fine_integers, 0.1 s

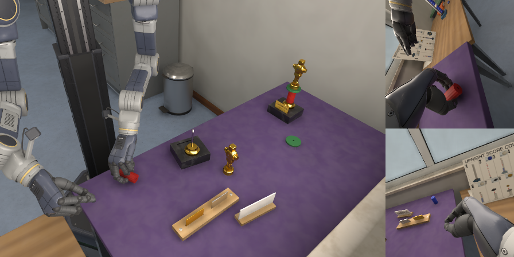R 532 -124 141, 14 81 -57, 99 -17 0, 0, tips 14 38 124, 18 49 125, 6 44 70, -10 41 63, -22 40 57. L 389 7 19, 23 16 -96, -58 81 0, 24, tips 15 -26 124, 24 -65 125, 7 -66 125, -10 -40 62, -21 -40 56. Base. Camera 1041 -137 774, -66 38 -65, 47 88 5
53181,-12433,14088,-18010,-15208,-9396,0,1390,3826,12435,1819,4900,12491,642,4356,7036,-1000,4107,6276,-2173,3982,5696,38934,707,1916,-8803,27311,1198,2424,1520,-2586,12392,2364,-6465,12512,681,-6555,12483,-963,-3999,6197,-2082,-3989,5559,0,0,0

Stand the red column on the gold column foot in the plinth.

53182,-12435,14088,-18010,-15208,-9396,0,1494,4266,12329,1819,5000,12491,643,4359,7055,-1003,4111,6290,-2070,3982,5632,38939,722,3867,-8803,27314,1197,941,1614,-4091,12019,2273,-5794,12322,637,-5778,12211,-963,-3999,5897,-2082,-3989,5359,1,-6,-2
